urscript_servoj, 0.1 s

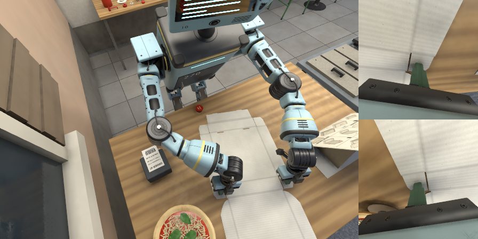R joints 109 16 -94 64 68 -79 65, 655 -149 17, 21 -18 -96, 24 96 -12, 0. L joints 108 8 -91 36 74 -68 18, 731 158 17, 28 6 -96, 24 96 13, 0. Torso joints 385. Base. Camera 690 -329 835, -49 16 -86, 37 93 -4
servoj([1.8950, 0.2877, -1.6477, 1.1186, 1.1915, -1.3861, 1.1319]) # right
rq_move(255) # right
servoj([1.8812, 0.1337, -1.5910, 0.6351, 1.2898, -1.1807, 0.3112]) # left
rq_move(255) # left
set_torso([0.385])
set_base([0.000, 0.000, 0.0000])

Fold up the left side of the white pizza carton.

servoj([1.8926, 0.2905, -1.6480, 1.0864, 1.1904, -1.3569, 1.0453]) # right
rq_move(254) # right
servoj([1.8866, 0.1661, -1.6197, 0.7288, 1.2803, -1.2069, 0.4345]) # left
set_base([0.000, 0.000, 0.0001])
